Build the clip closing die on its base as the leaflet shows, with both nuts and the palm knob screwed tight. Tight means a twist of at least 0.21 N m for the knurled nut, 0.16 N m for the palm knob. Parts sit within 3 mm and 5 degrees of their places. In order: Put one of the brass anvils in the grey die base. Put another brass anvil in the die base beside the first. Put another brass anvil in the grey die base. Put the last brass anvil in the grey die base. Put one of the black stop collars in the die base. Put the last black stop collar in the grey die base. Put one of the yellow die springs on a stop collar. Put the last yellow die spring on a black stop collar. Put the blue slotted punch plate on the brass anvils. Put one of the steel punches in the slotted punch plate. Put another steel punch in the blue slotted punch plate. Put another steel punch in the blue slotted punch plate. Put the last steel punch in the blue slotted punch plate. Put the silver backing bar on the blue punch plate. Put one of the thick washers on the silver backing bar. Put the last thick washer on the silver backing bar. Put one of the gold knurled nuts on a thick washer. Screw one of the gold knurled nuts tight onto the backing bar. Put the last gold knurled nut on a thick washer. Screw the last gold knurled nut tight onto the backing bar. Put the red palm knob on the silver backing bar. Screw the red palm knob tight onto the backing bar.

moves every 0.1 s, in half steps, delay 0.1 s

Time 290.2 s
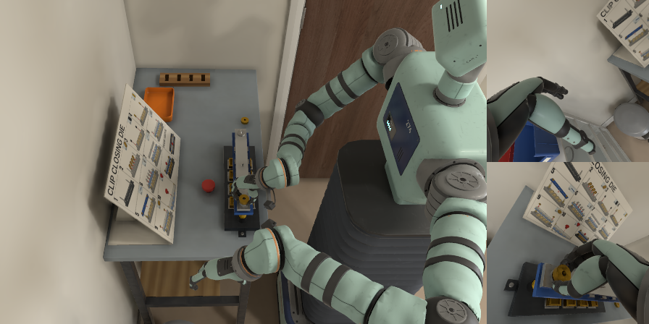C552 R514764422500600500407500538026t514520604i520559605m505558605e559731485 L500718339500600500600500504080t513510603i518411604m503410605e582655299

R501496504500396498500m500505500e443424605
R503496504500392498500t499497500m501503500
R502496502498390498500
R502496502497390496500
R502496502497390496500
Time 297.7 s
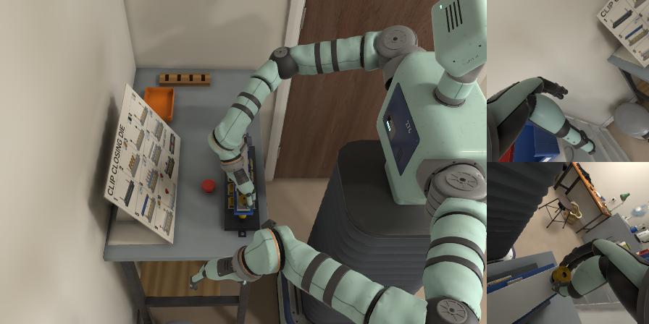C552 R514764421500600501542501409022t513520604i520555606m506556605e540699500 L500718339500600500600500504080t513510603i518411604m503410605e583655299

R501498504500592500500i498489497m499490496
R499498504500592500500
R503498504498588500500e503480524
R505498503498582500500t501516496e519532525
R503498504500584500500
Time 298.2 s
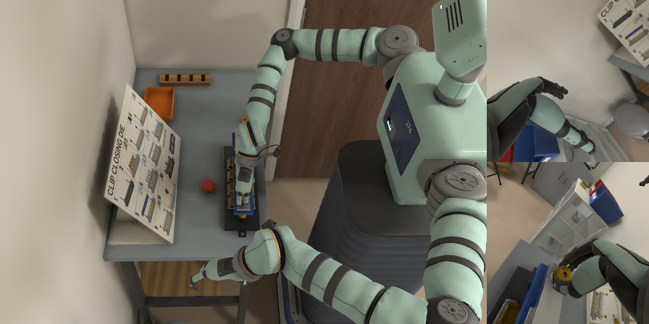C552 R515764421501600501461501408021t512521604i520554606m505556605e541695509 L499718339500600500600500504080t513510603i518411604m503410605e582655299

R501498506500594502500
R501498506499600504500
R501498504501600504500
R501498504500600502500
R503498504500600502500
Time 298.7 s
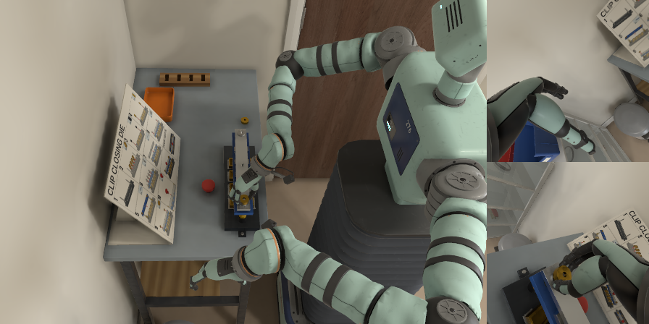C552 R514764421501600500403501474021t513521604i520555606m505556605e547712502 L500718339500600500600500504080t513510603i518411604m503410605e582655299

R503498506502600502500e521558419
R503498506502600502500
R503498504502580502500
R505498503502540502500t500517495m500492497
hold
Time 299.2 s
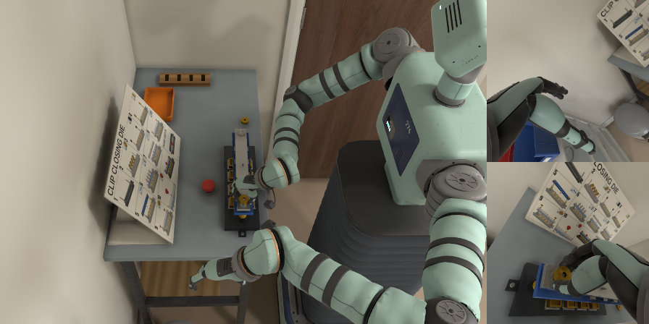C552 R514764421500600500411500546021t513521605i520554606m505555605e553725484 L499718339500600500600500504080t513510603i518411604m503410605e582655299

hold
hold
Rt500510498i499494499m500495499
Rt500501500i500499500m500499500
R503498504500496500500t500499500i500501500m500501500
R503498504500486500500t500498500i500501500m500501500
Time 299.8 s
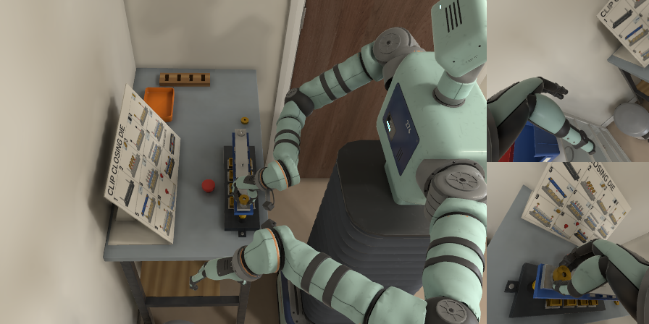C552 R514764421500600500411500545024t513519605i521556606m505557606e553725484 L500718339500600500600500504080t513510603i518411604m503410605e582655299

R503498504500456500500t500498500i499502500m500502500
R503498504500422500500t500498500i499502500m500502500e463446572
R503496504500406498500t500495500i499508499m500506500
R501496504500402498500t500497500
R502496502500400498500
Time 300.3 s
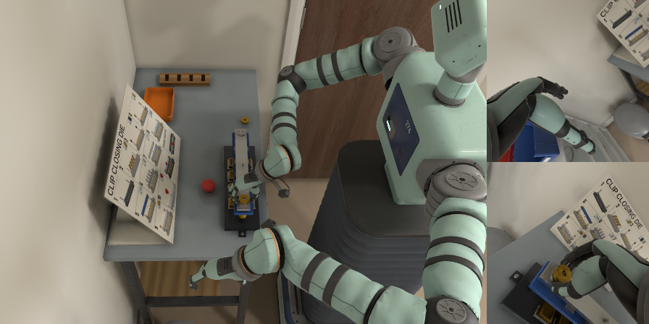C552 R514765422500600501402500479035t513515605i520563606m505562606e547713501 L499718339500600500600500504080t513510603i518411604m503410605e582655299

R502496502500402498500t499500500i500501500e484436556
R502496502498402498500i500499500
R502496502498402498500
R502496502498410498500
R500496502498418498500e470424481
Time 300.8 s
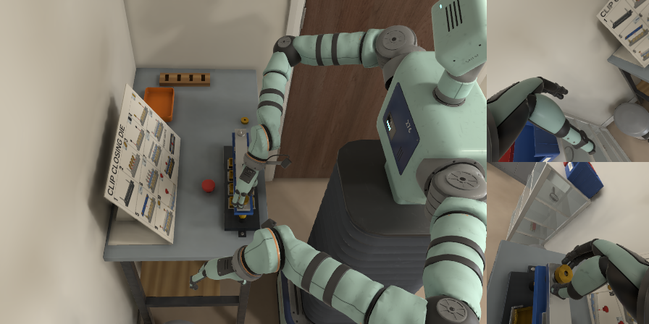C552 R515765422500600502457502410036t512515605i520564605m505564606e542696509 L500718339500600500600500504080t513510603i518411604m503410605e583655299

R496496503498420498500e481462477
R494494501500418500500
R500494500498412498500
R504494501497406496500
R504496501498418498500
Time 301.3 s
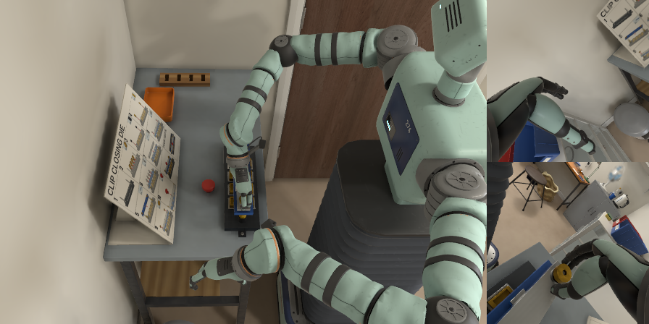C552 R514764422500600501536501407036t512515605i520564605m505564606e539697501 L500718339500600500600500504080t513510603i518411604m503410605e583655299

R504496499500456500500
R502498500500488500500
R502498502500498500500
hold
hold
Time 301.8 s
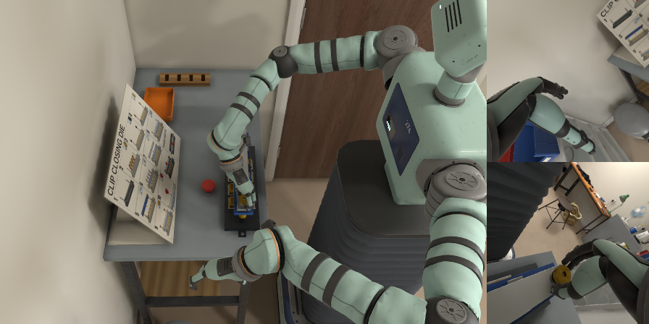C552 R514764422500600500554500416036t512515605i520564605m505564606e539698496 L500718339500600500600500504080t513510603i518411604m503410605e583655299

Rt500505500i500495500m500494500
Rt500506500
Rt500506500i500495500m500494500
R502498502500502500500t500505500i500495500m500494500
Rt500500499i500495500m500494500
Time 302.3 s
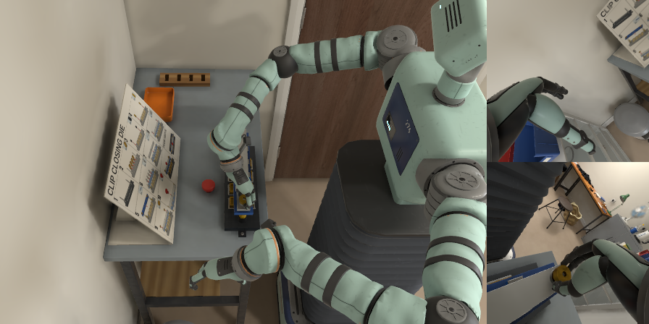C552 R514764421500600500553500415025t512520605i520558606m505557606e539698496 L499718339500600500600500504080t513510603i518411604m503410605e583655299

R503496504500502500500m500499499
R501498504500508500500t501509498i500497499m500496498
R501498504500518500500t502516496i499495498m500493496
R501498504500548502500t502521494i499492497m500490496
R503498504500578502500t502519495
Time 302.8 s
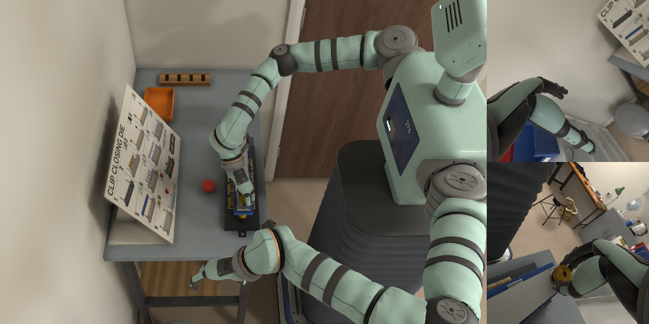C552 R514765421500600501536501407022t512522604i520556605m505556605e539697501 L499718339500600500600500504080t513510603i518411604m503410605e583655299

R503496504500586502500e498454541
R503496504500582500500t503517495
R505498503498578498500e499476516
R506498501498576498500e514528522
R504498501500580500500
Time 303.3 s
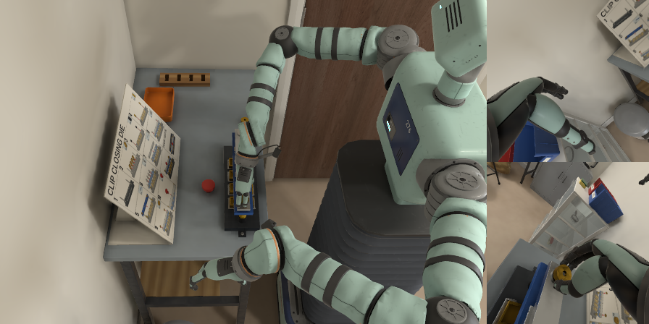C552 R514765422501600501461501408021t511522604i520556605m506556605e540692508 L499718339500600500600500504080t513510603i518411604m503410605e583655299

R502496502500588502500
R502496502499594504500
R502498502499598504500
R502498500500598502500
R502496500500598502500
